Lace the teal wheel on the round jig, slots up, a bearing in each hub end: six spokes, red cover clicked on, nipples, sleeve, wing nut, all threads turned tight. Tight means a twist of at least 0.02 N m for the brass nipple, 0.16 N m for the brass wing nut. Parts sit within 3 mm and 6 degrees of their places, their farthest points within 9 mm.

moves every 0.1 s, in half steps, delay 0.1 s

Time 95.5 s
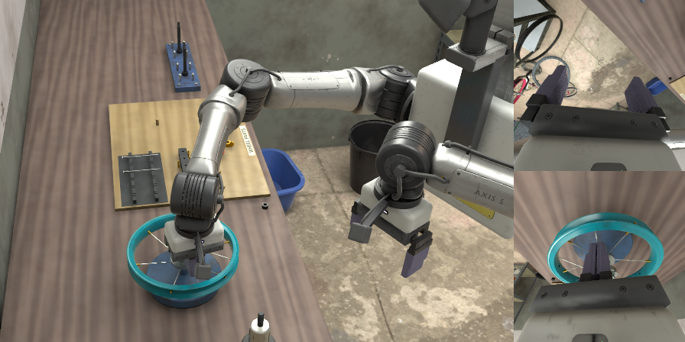C537 R481724469498600505408500461000e500672546 L557677436500600500436500577094e635645412

R502506498487500494500
R500504500487500494500
R498504502489500496500
hold
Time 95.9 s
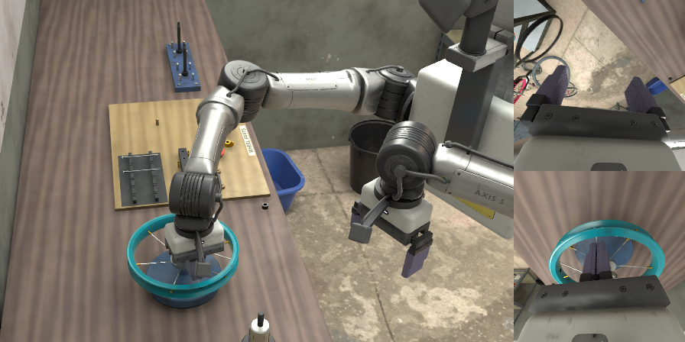C537 R481725468501600496408499461000e499673550 L557677436500600500436500577094e635645412

R500502500498500498500
hold
hold
R500502502500500500512
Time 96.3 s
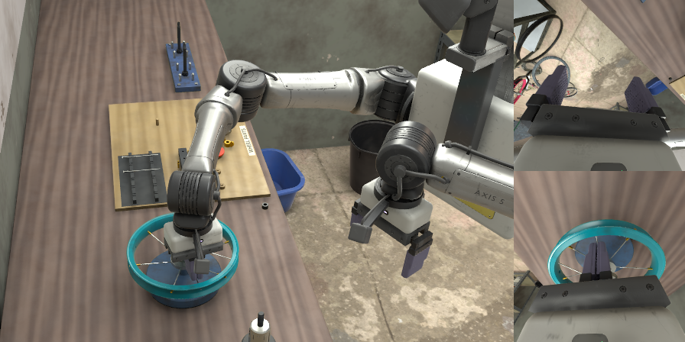C537 R481725468502600495408500460000e499673550 L557677436500600500436500577094e635645412

hold
hold
hold
hold
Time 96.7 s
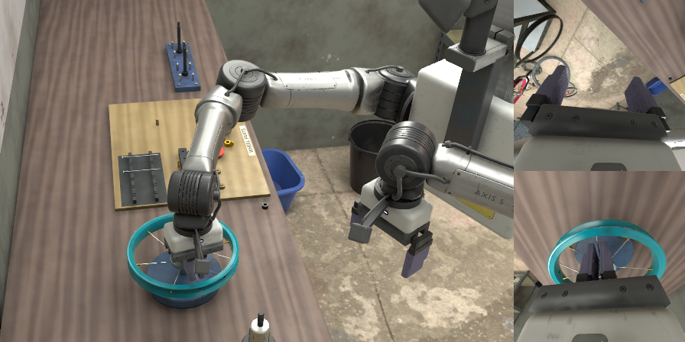C537 R481725469502600495408500460012e498673550 L557677436500600500436500577094e635645412

hold
R500494500
R500486500
R497468507500496500500
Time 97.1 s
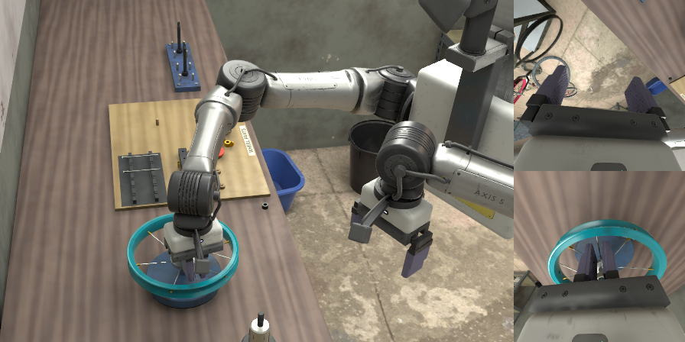C537 R481725468502600495408500460012e499673550 L557677436500600500436500577094e635645412

R495450515498490498500
R485426536495480497500e495466538
R474412556495468497500e494460554
R467416572495460497500
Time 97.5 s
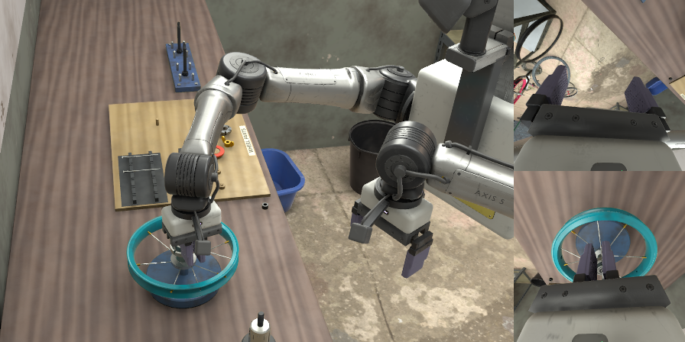C537 R478710475504600493415500448012e498667557 L557677436500600500436500577094e635645412

R465436582495458495500
R461470593495458495500
R455500603495458495500
R452526609497460494500
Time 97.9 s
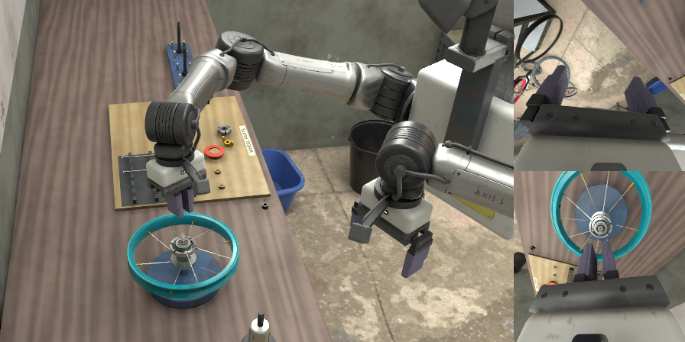C537 R471702491508599491431499427012e495666574 L557677435500600500436500577094e635645412

R450538612497458493500
R451544613497458493500e498528582
R451546615497458493500
R449544616497458494500
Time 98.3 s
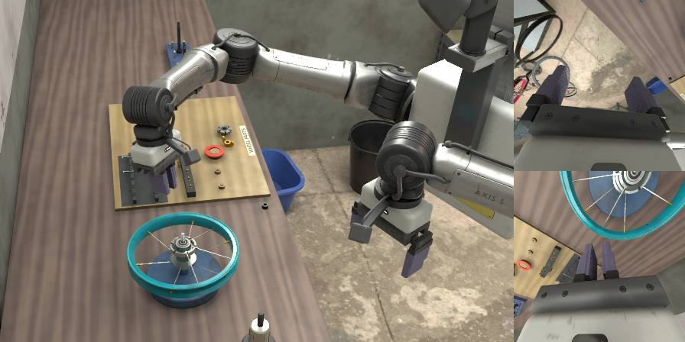C537 R461710514516598492455500411012e494673591 L557677436500600500436500577094e635645412

R449544616498458492500
R449544614498458492500
R451544613498458492500
R452542611501458494500
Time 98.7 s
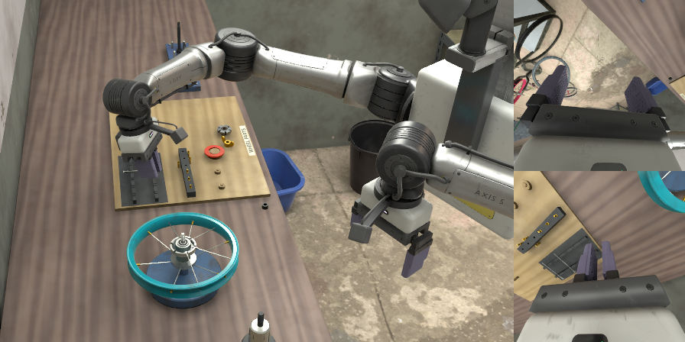C537 R449720541524597496488499401012e495679602 L557677436500600500436500577094e635645412

R454540607501460494500
R459536594501466494500e505508515
R465530580501470496500
R475520558502478498500
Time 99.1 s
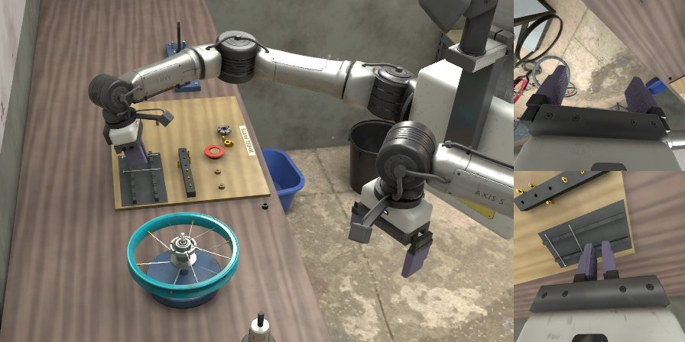C537 R442727560528596502510500401012e496682605 L557677436500600500436500577094e635645412

R482516542502484498500
R490510522
R494504511500496500500
hold
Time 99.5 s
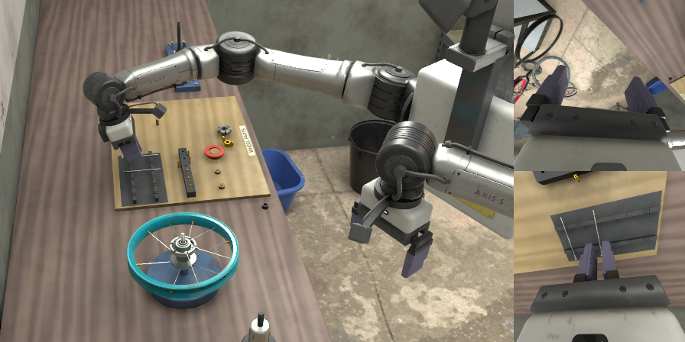C537 R438730567529596506520500402012e496683605 L557677436500600500436500577094e635645412

hold
hold
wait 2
R502506500
R508512500
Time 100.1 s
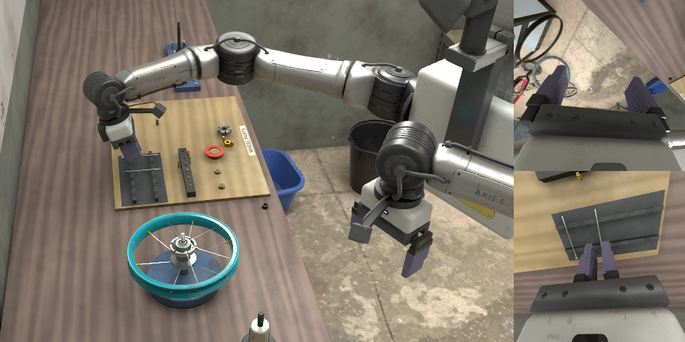C537 R438730568529596506520500402012e496683605 L557677436500600500436500577094e635645412

R519528502
R527542505
R525546505502498500500
R517540503
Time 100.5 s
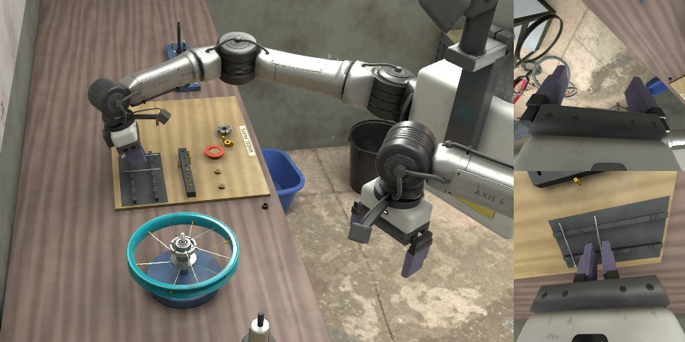C537 R443737568529596506521500402012e497686610 L558677436500600500436500577094e635645412

R506526501
R502514500
hold
hold
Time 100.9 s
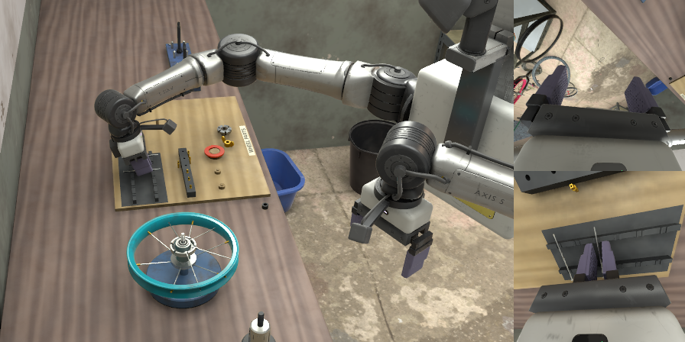C537 R444741568529596507521501402012e497687611 L557677436500600500436500577094e635645412

R500500500498500500488
hold
hold
hold
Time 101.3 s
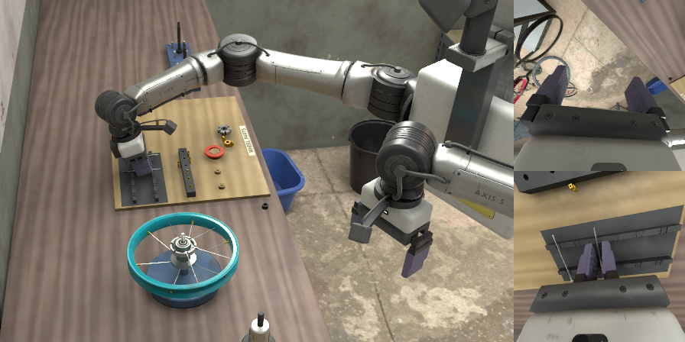C537 R444741568529596506521500402004e498687611 L557677436500600500436500577094e635645412

hold
hold
R498494500
R500488498500502500500
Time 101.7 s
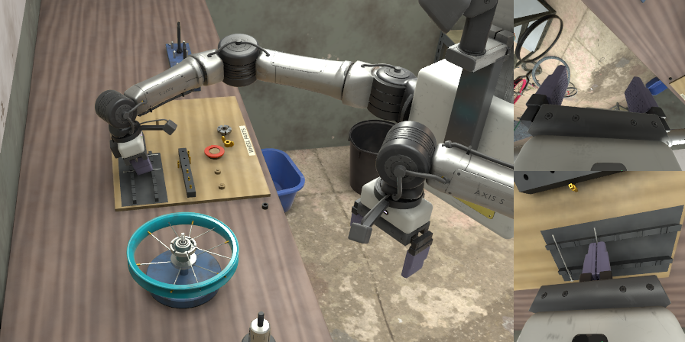C537 R444740568529596506521500402000e498687611 L557677436500600500436500577094e635645412

R502476489500508502500
R505468475501518504500
R512460445501538506500
R518458415500558508500
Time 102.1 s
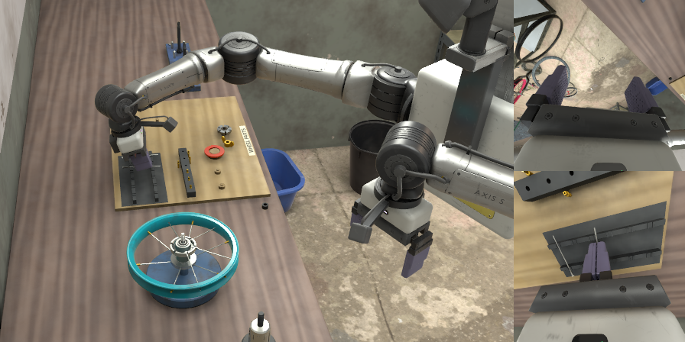C537 R445734561526597501502501400000e497685611 L557677436500600500436500577094e635645412

R523458398500570510500
R524458393500574512500e493476477
R522458394504574511500e494474469
R523458396506576511500e492470459
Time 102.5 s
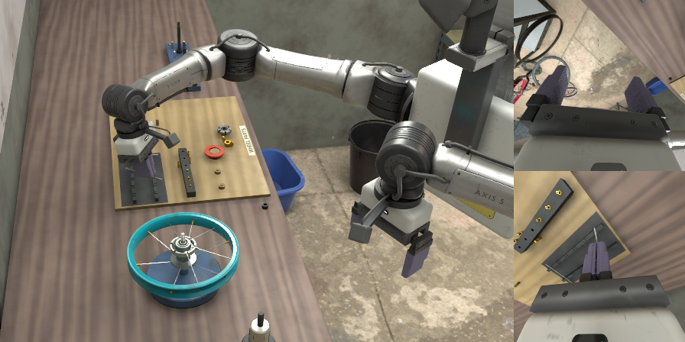C537 R449726542517598492458500409000e496681606 L557677436500600500436500577094e635644412

R523460396506576509500
R523464398506576509500
R523472398508576509500
R523478398509576506500
